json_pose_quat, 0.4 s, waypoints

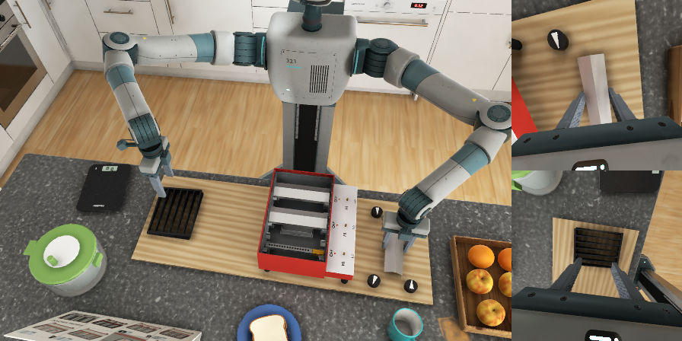R 581 -410 1122, 0 0 -100, -100 0 0, 72. L 608 349 959, -1 0 -100, 6 100 0, 56. Base. Camera 1288 76 2193, -59 -15 -79, -18 98 -5
{"right": {"position": [0.581, -0.410, 1.122], "rotation": [0.001, 0.706, -0.708, -0.001], "gripper": 0.072}, "left": {"position": [0.608, 0.349, 0.959], "rotation": [0.004, -0.031, -0.999, 0.001], "gripper": 0.056}, "base": [0.000, 0.000, 0.000]}

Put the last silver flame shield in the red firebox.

{"right": {"position": [0.581, -0.411, 1.122]}, "left": {"position": [0.628, 0.283, 1.074], "rotation": [0.002, -0.225, -0.974, 0.002], "gripper": 0.050}}
